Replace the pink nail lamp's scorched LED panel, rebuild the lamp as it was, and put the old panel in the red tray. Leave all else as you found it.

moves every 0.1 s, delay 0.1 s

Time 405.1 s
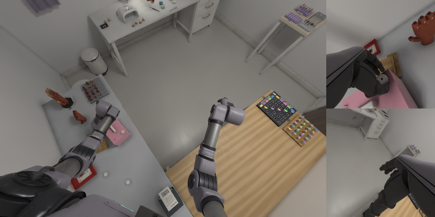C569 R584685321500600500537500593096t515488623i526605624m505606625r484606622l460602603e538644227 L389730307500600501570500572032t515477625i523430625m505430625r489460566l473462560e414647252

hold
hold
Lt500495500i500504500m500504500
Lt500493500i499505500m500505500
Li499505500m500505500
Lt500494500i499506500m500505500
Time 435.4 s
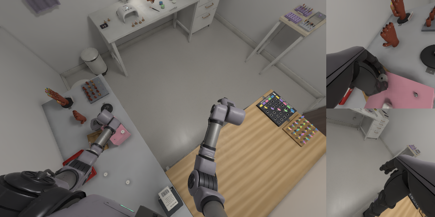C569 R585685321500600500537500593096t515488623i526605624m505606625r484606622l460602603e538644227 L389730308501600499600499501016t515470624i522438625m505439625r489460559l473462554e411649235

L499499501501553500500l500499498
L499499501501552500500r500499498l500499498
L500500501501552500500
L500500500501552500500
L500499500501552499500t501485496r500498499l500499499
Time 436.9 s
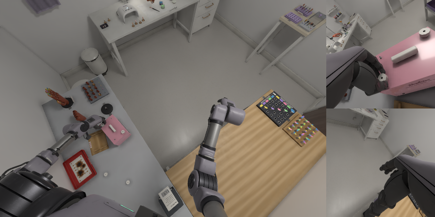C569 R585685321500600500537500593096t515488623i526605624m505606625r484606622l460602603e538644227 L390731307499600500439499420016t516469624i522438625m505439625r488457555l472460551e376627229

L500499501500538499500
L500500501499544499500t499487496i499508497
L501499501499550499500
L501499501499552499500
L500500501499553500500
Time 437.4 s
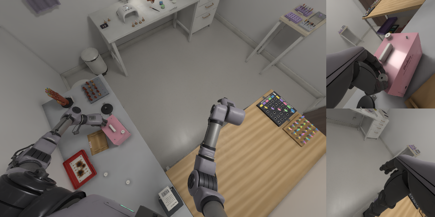C569 R584685321500600500537500593096t515488623i526605624m505606625r484606622l460602603e538644227 L389730307499600501401499487016t515469624i522437625m505439625r488457555l472460551e380629246

L500500500499552500500
L501499500498553500500
L501499500498552501500
L501499500499550501500
L501500500499541501500
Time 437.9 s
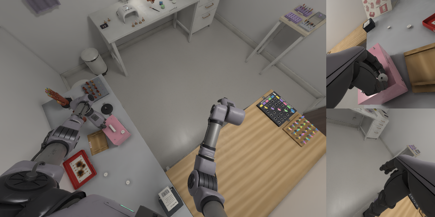C569 R585685321500600500537500593096t515488623i526605624m505606625r484606622l460602603e538644227 L389730307500600501433499574016t514469624i522437625m505439625r488457555l472460551e400634268

L501499500499530501500
L501499500499515501500
hold
L500500500499501500500
hold
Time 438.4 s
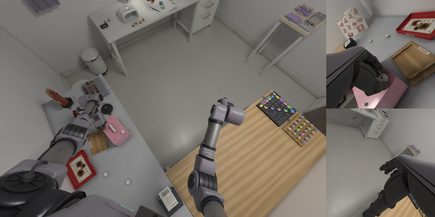C569 R584685321500600500537500593096t515488623i526605624m505606625r484606622l460602603e538644227 L389730307500600501463499593016t515469624i522438625m505439625r488457555l472460551e408636272

hold
hold
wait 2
L500500498
hold
hold
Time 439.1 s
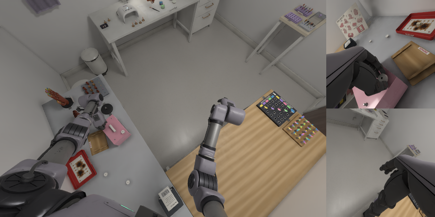C569 R585685321500600500537500593096t515488623i526605624m505606625r484606622l460602603e538644227 L389730307500600500463500593016t515469624i522438625m505439625r488457555l472460551e409636272

Lt500489497i500506499m500504499
Lt500496499i500502500m500501500
Lt500501500i500499500m500499500
hold
Lm500499500
Lt500500499i500499500m500499500
Lt500502500i500497500m500497500
L500499500t500506500i501493500m500491500r500501502l500501502
L500492500500499500500t500506500r500503506l500501504
L500483498t500504500r500503506l500502506
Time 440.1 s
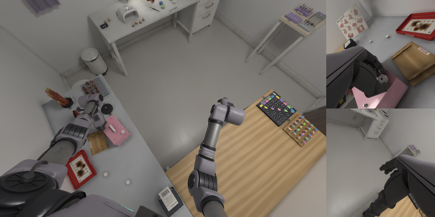C569 R585685321500600500537500593096t515488623i526605624m505606625r484606622l460602603e538644227 L389730307500600500463500593025t515474624i522434625m505435625r488457556l472460551e408636272

L500482487500495500500t500501500r500502507l500502505
L502486474500490500500r500501505l500501504
L504494458500485500500t500499500r500500504l500500503
L506501446500481499500
L506510440500479499500
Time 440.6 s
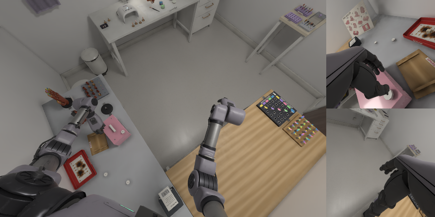C569 R585685321500600500537500593096t515488623i526605624m505606625r484606622l460602603e539644227 L390723297499600500451499587033t515478624i523430625m505429625r489460565l473463558e391636251

L506518442500479499500
L506524442500478499500
L505525443500479499500
L505525443500479499500
L506525442500479499500
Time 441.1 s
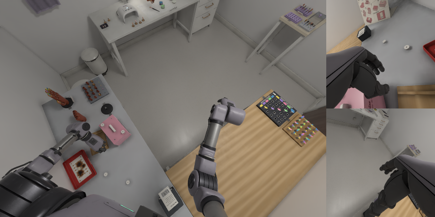C569 R585685321500600500537500593096t515488623i526605624m505606625r484606622l460602603e538644227 L394733266499600500422499562033t515477624i523430625m505429625r489460566l473462559e377628227

L505524444501480500500
L505524444501480500500
L505523447500481500500
L505522450500482500500
L504517462500486500500
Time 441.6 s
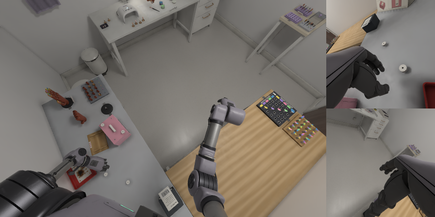C569 R585685321500600500537500593096t515488623i526605624m505606625r484606622l460602603e538644227 L397746235499600500404499528033t515477624i523430625m505429625r489460566l473462559e380627208

L502511474500490500500
L501505488
L500502496
hold
hold
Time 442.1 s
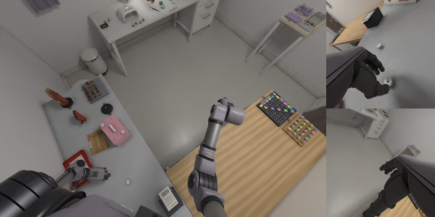C569 R585685321500600500537500593096t515488623i526605624m505606625r484606622l460602603e538644227 L398751223499600500401499513033t515477624i523430625m505429625r489460566l473462559e383628202

L500508500500499499500
L500516501
L501519501
L501517500
L500510500
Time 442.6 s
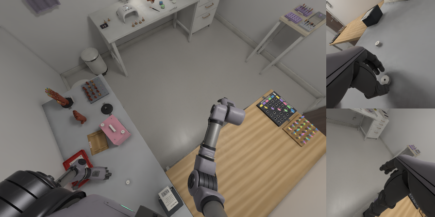C569 R585685321500600500537500593096t515488623i526605624m505606625r484606622l460602603e538644227 L398757223500600500401500513033t515477624i523430625m505429625r489460566l473462559e387633206

hold
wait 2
Lt500499500m500501500
Lt500495500i500503500m500504500
hold
Lt500496500i500503500m500504500
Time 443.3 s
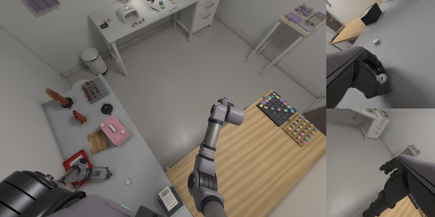C569 R585685321500600500537500593096t515488623i526605624m505606625r484606622l460602603e538644227 L398759223500600500401500513031t515476624i523430625m505430625r489460566l473462559e390635208

Lt500496500i500503500m500504500
Li500503500m500504500
Lt500496500i500503500m500504500
Lt500497500i500503500m500504500
Lt500501500i500504500m500505500
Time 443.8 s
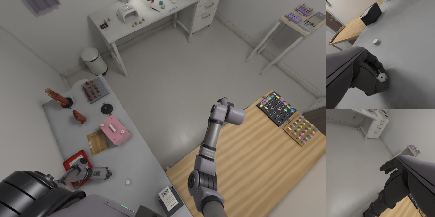C569 R585685321500600500537500593096t515488623i526605624m505606625r484606622l460602603e538644227 L398759223500600500401500513020t515470624i522435625m505436625r489460566l473462559e390635208

Lt500498499i500499500m500501499
Lt501493498i500501500m500501499r500500499l500500499
Lt501487496i500502499m500502498r500500497l500500497
Li500504499m500504498
Lt500490498i500506498m500505498r500500497
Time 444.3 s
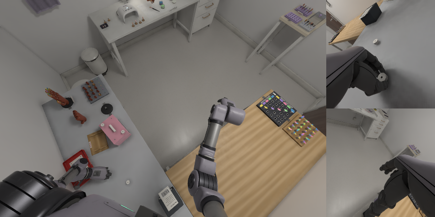C569 R585685321500600500537500593096t515488623i526605624m505606625r484606622l460602603e538644227 L398759223500600500401500513017t515468624i522435625m505437625r489460565l473462558e390635208

Lt500492498m500506498r500500497l500500498
Ll500500498
L500499500t501491498r500500497l500500498
L501491503500498500500r500499497l500500498
L503482509500494501500
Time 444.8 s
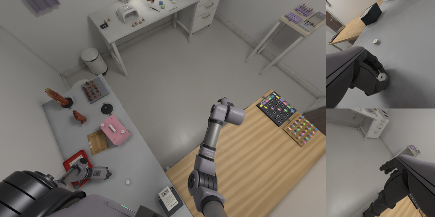C569 R585685321500600500537500593096t515488623i526605624m505606625r484606622l460602603e538644227 L398759223500600500401500513016t515468624i522436625m505438625r489460560l473462555e389635208

L507474521500486501500i500504499m500504498r500499498l500499498
L513470534500477500500
L518465543500471499500t501490497r500499498l500499498
L519463545500469499500
L517466541501470500500
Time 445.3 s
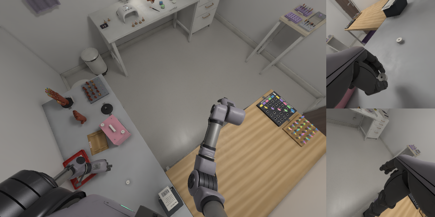C569 R585685321500600500537500593096t515488623i526605624m505606625r484606622l460602603e538644227 L403745237499600499402499481016t515468624i522436625m505438625r488458557l473461552e379623202

L515468538501472500500i500505499r500499499l500499499
L514470534501474500500
L513472532501475500500
L513474530501474500500
L511480530501472500500
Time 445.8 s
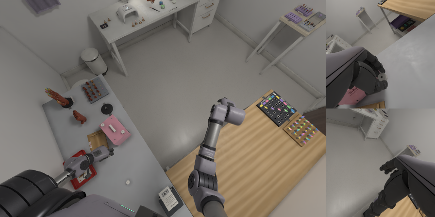C569 R585685321500600500537500593096t515488623i526605624m505606625r484606622l460602603e538644227 L411728257500600499423499436016t515468624i522436625m505438625r488457555l472460551e376616195

L511489532501469500500
L512496532501466501500
L512500529501465501500
L511502528501463501500
L510502528501461501500
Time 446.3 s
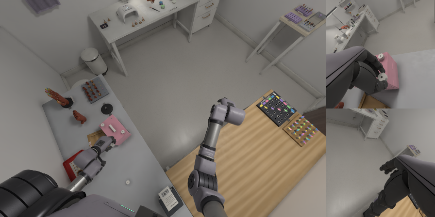C569 R585685321500600500537500593096t515488623i526605624m505606625r484606622l460602603e538644227 L417722273500600499470499405016t515468624i522436625m505438625r488457555l472460551e392626187

L510501530500457501500
L509501530500452501500
L507501526500449501500
L504501518500448501500
L502501514499449501500
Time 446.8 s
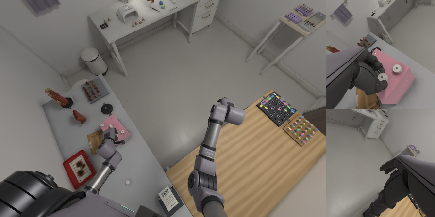C569 R585685321500600500537500593096t515488623i526605624m505606625r484606622l460602603e538644227 L421722288501600500549499413016t515468624i522436625m505438625r488457555l472460551e415642193

L501501510499450501500
L499501505499449501500
L496501498499450501500
L494501493498450501500
L491501489498451501500
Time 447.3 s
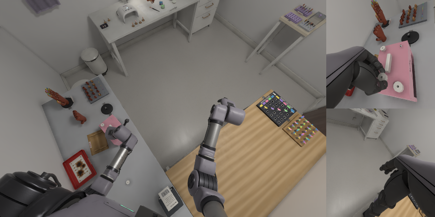C569 R585685321500600500537500593096t515488623i526605624m505606625r484606622l460602603e538644227 L421722292501600501599499488016t515468624i522436625m505438625r488457555l472460551e430651211

L488500483498450500500
L487500479498452500500
L489500481498462500500
L493500487498474500500
L496500493498486500500
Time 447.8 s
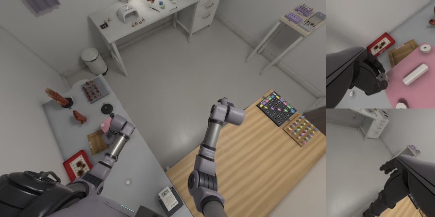C569 R584685321500600500537500593096t515488623i526605624m505606625r484606622l460602603e538644227 L415722283500600501575499566016t515468624i522436625m505438625r488457555l472460551e425652222

hold
hold
hold
L501506501500500501500
L502512501501500503500
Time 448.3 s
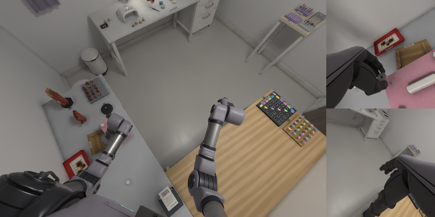C569 R585685321500600500537500593096t515488623i526605624m505606625r484606622l460602603e538644227 L414722282500600500566500575016t515468624i522436625m505438625r488457555l472460551e422652224

L503514501501500503500
L502512500
L501509501
L500507500
hold
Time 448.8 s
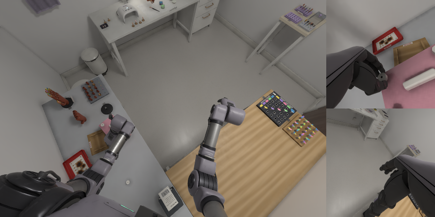C569 R585685321500600500537500593096t515488623i526605624m505606625r484606622l460602603e538644227 L415728282497600501566502575016t515468624i522436625m505438625r488457555l472460551e426652226

hold
hold
L500501500t502489497i499507498m500505499l500499500
L500502500t502488497
L500502500t502487496i499508497m500506498
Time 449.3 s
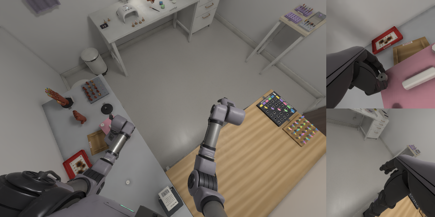C569 R585685321500600500537500593096t515488623i526605624m505606625r484606622l460602603e538644227 L415729282497600501566502575016t515468624i522436625m505438625r488457555l472460551e426652226

L500502500500503501500i499508498m500507498
L500501500500514500500
L500501499501528500500m500506498
L500501499501542500500
L501501499500551500500
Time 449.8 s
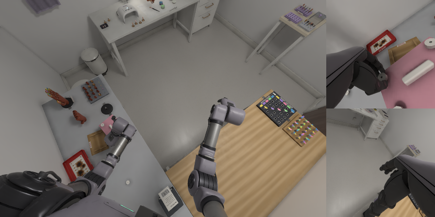C569 R585685321500600500537500593096t515488623i526605624m505606625r484606622l460602603e538644227 L415730282497600502580502559016t516468624i522436625m505439625r488457555l472459551e428652222

L500501499500555500500
L500501499501557500500
L500501499501557500500
L500501499501556500500
L500501499501557499500
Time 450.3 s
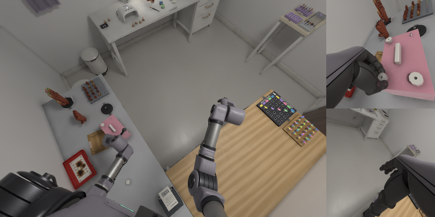C569 R585685321500600500537500593096t515488623i526605624m505606625r484606622l460602603e538643227 L415730282499600503594502466016t516468624i522436625m505439625r488457555l472459551e424647200

L500501499501556499500
L500501498501557499500
L500501498500556499500
L499500499500545499500
L499500499500534499500t499488496
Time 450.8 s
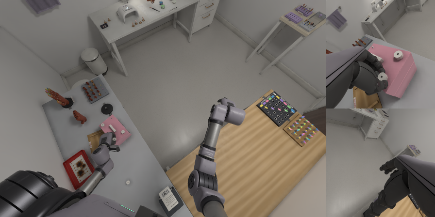C569 R584685321500600500537500593096t515488623i526605624m505606625r484606622l460602603e539644227 L415730281502600502519501402016t516468624i522436625m505438625r488457555l472459551e403636192

L499501499500528499500
L499501499500526500500
L499501499500527500500
L499501499500529500500
L499501499500530500500
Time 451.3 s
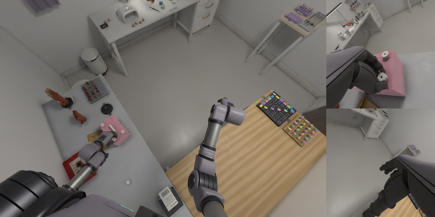C569 R585685321500600500537500593096t515488623i526605624m505606625r484606622l460602603e538644227 L415730281504600500465502406016t515468624i522436625m505438625r488457555l472459551e392632197

L499501499499531500500
L499501499499536500500
L499501499499540500500
L499501500499546500500
L500501500499551500500
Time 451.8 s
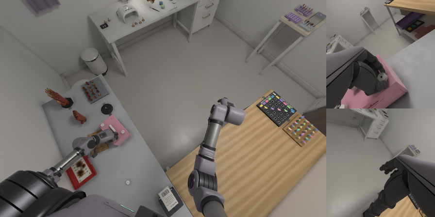C569 R584685321500600500537500593096t515488623i526605624m505606625r484606622l460602603e538644227 L414730281503600499417502445016t515467624i522436625m505438625r488457555l472459551e378627213

L500501500499555500500
L500501501499556500500
L500501501499556501500
L500501501499557501500
L500501501499556501500
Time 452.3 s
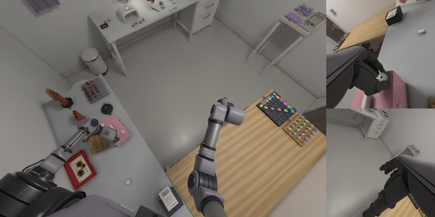C569 R584685321500600500537500593096t515488623i526605624m505606625r484606622l460602603e538644227 L414730282501600498408502540016t514468624i522436625m505438625r488457555l472459551e386636231

L500501501499556502500t502488497
L501501501499551502500
L501500500499544502500
L500500500499531502500
L500501500500515502500
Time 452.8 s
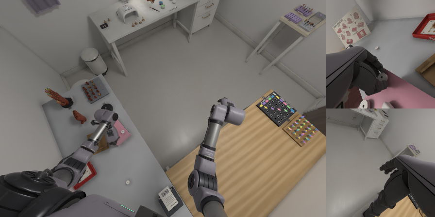C569 R585685321500600500537500593096t515488623i526605624m505606625r484606622l460602603e538644227 L415730282499600498479502598016t515468624i522436625m505439625r488457555l472459551e408648237

hold
L500500500500501501500
hold
hold
hold
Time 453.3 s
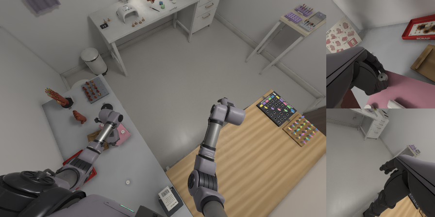C569 R585685321500600500537500593096t515488623i526605624m505606625r484606622l460602603e538644227 L415730282497600498493502600016t516468624i522436625m505439625r488457555l472459551e412649237

Lt500490497i499506498m500504499
L499501500t500496499i500502499m500502499
Lt500501500i500499500m500499500
hold
Lt500501500i500499500m500499500
L500500500500498500500t500501500i500499500m500499500
L500500500501486500500t500503500i500497500m500497500
L500500499502472499500t500506500i501494500m500492500r500501503l500501502
L499499498502459499500i500496500m500493500r500501505l500501504
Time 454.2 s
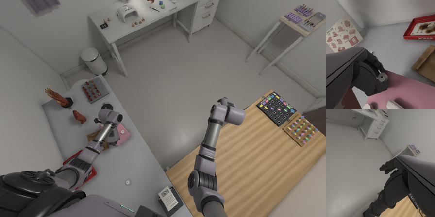C569 R585685321500600500537500593096t515488623i526605624m505606625r484606622l460602603e538644227 L415730282497600498485501599021t515471624i522434625m505436625r488457555l472459551e411648237

L499499498502452499500m500496500r500501505l500501504
L500498499501448498500r500501505l500501505
L500498499501448497500r500501505l500501504
L501499499501446498500r500501504l500501504
L501499499501446499500r500501503l500501503
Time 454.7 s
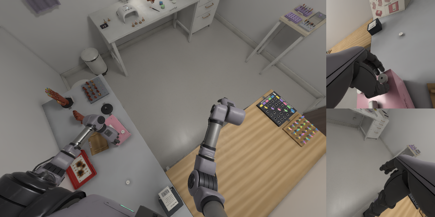C569 R585685321500600500537500593096t515488623i526605624m505606625r484606622l460602603e538644227 L415730282499600500415499553031t515476624i523430625m505430625r489459563l473461557e389638231

L501499500501447499500r500501502
L500500501501447499500
L500500500501449499500
L501500500501450500500
L501500500501456500500
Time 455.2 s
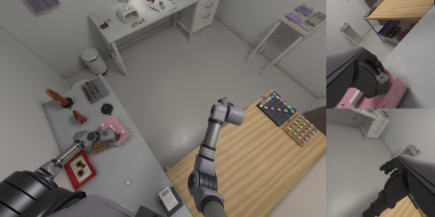C569 R584685321500600500537500593096t515488623i526605624m505606625r484606622l460602603e539644227 L415730282499600499409499459031t515476624i523430625m505430625r489460566l473462560e379628216

L501499500501460499500
L500499500501462500500
L501500501501464500500
L502500500501467500500
L501500501501468501500
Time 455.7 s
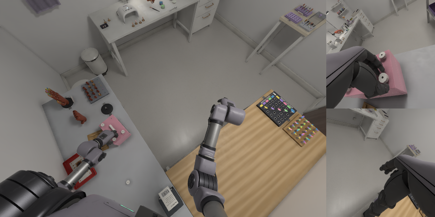C569 R585685320500600500537500593096t515488623i526605624m505606625r484606622l460602603e538644227 L415730282500600499460499408031t515476624i523430625m505430625r489460566l473462560e391632198

L501500500501466501500
L502500500501464500500
L500500501501461500500
L500500502501456500500
L500500501500450501500
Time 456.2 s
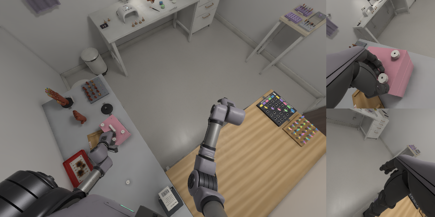C569 R584685321500600500537500593096t515488623i526605624m505606625r484606622l460602603e538644227 L415730282500600499522499403031t515476624i523430625m505430625r489460566l473462560e404637192

L500500500500448501500
L499500500500448500500
L499500500499447500500
L500500500499446500500
L501501500499446500500
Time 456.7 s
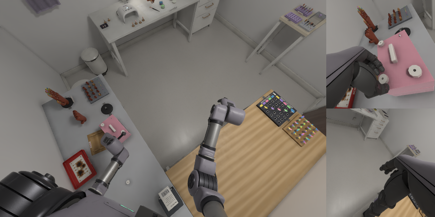C569 R585685320500600500537500593096t515488623i526605624m505606625r484606622l460602603e538644227 L414730282501600500592500461031t515476624i523430625m505430625r489460566l473462560e422646200

L500501499499447500500
L500500499498455500500
L500500500498463500500
L500500500499478500500
L500500500499491500500
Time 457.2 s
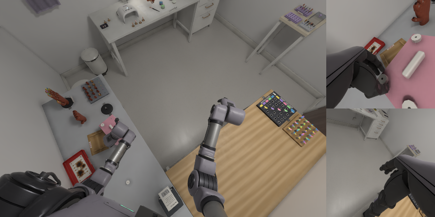C569 R585685321500600500537500593096t515488623i526605624m505606625r484606622l460602603e538644227 L414730282500600501589500545031t515476624i523430625m505430625r489460566l473462560e427652218

hold
hold
L500500500
hold
Lt500497500i500503500m500503500
Lt500496500i500504500m500505500
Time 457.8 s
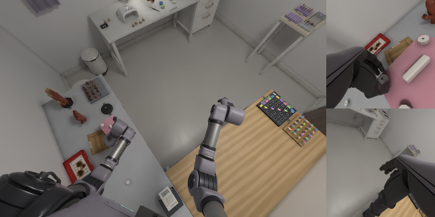C569 R585685321500600500537500593096t515488623i526605624m505606625r484606622l460602603e538644227 L414730282500600500585500552031t515476624i523430625m505430625r489460566l473462560e427652220

Lt500496500i500504500
Lt500496500i500505500m500505500
Lt500501500i500505500m500505500
Li500505500m500505500
Li500505500m500505500
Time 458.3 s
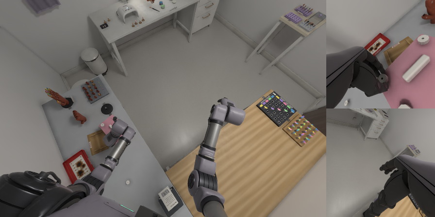C569 R585685321500600500537500593096t515488623i526605624m505606625r484606622l460602603e538644227 L414730282500600500585500552021t515473624i522437625m505438625r489460566l473462560e427652220

Li500505500m500505500
Li500505500m500500499
Lt500495499i500502499m500502499l500500499
Lt500489498i500504498m500504498r500500498l500500498
Lm500505498r500500497l500500497
L501500500500507500500i500505498m500505498
